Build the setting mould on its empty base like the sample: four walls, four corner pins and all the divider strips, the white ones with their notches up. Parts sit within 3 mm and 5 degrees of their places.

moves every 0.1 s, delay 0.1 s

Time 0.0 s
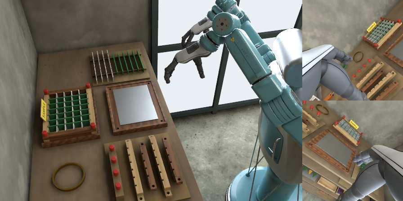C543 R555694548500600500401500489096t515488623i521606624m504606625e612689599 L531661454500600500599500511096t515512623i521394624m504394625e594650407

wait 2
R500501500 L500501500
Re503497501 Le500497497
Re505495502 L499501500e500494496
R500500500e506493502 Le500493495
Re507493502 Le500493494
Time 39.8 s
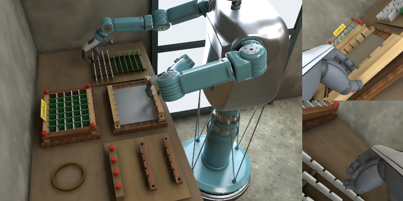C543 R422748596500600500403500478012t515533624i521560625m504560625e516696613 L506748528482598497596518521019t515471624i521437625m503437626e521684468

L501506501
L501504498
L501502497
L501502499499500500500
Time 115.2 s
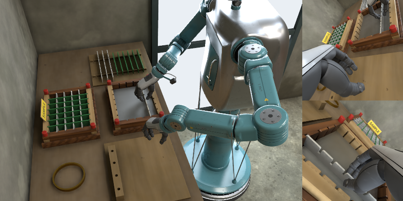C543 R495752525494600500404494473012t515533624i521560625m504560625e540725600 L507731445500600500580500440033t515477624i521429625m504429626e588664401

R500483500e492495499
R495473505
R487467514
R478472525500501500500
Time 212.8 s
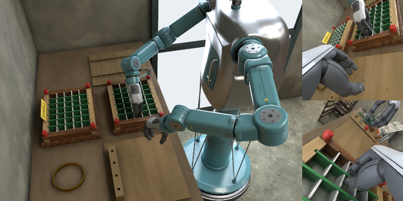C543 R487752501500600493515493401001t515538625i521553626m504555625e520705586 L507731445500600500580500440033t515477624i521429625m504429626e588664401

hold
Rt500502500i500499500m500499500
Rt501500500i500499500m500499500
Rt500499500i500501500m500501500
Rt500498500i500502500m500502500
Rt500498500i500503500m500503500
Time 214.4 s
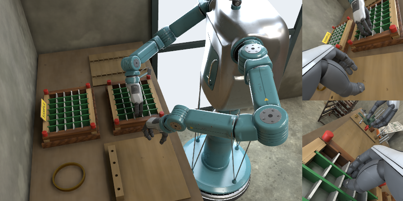C543 R487749501500600493515493401013t515533625i521561625m504561626e520705587 L507731445500600500580500440033t515477624i521429625m504429626e588664401

R500462501
R502456504t500496499i500505500m500505499e487482508
R505452507501500499500t500490499i500510500m500511499
R510457513502500499500t500485500i500515500m500515500
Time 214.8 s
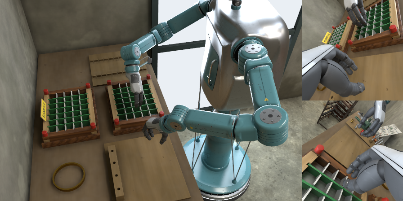C543 R488731502500600493515493401021t515529624i521565625m504565625e515698590 L507731445500600500580500440033t515477624i521429625m504429626e588664401

R516466522503500500500t500482500i500517500m500517500
R520479528504500500500t500484500i500515500m500515500
R521491529504500499500
R518498525503500499500
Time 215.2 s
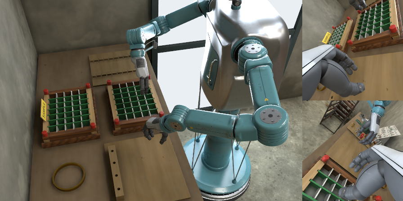C543 R496721513500600498515498401059t515510624i521584625m504584625e514696600 L507731445500600500580500440033t515477624i521429625m504429626e588664401

R515500520502499500500
R510501513
R504501506501500499500
hold
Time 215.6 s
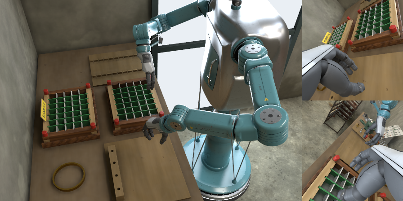C543 R500721519500600500516500401062t515508624i521585625m504585625e515697606 L507731445500600500580500440033t515477624i521429625m504429626e588664401

hold
R500500500
hold
hold
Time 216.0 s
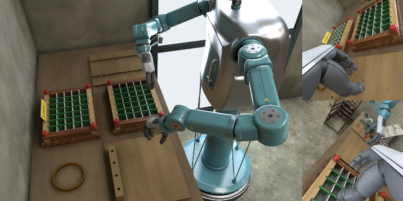C543 R500721519500600500515500401062t515508624i521585625m504585625e515697606 L507731445500600500580500440033t515477624i521429625m504429626e588664401

hold
hold
hold
hold
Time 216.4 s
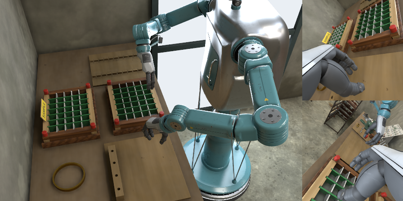C543 R500721519500600500516500401062t515508624i521585625m504585625e515697606 L507731445500600500580500440033t515477624i521429625m504429626e588664401

hold
hold
hold
hold
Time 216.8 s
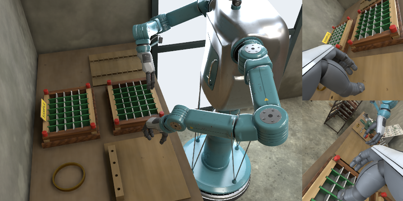C543 R500721519500600500516500401062t515508624i521585625m504585625e515697606 L507731445500600500580500440033t515477624i521429625m504429626e588664401

done
